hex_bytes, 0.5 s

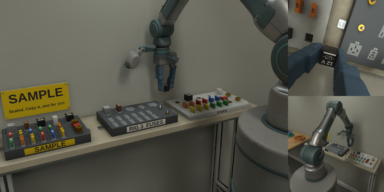R 70 408 1248, 1 100 0, -90 1 -43, 26. Base. Camera 489, -1 34 94, 100 2 0

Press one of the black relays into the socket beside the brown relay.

831D887F7800800800FF8800800800
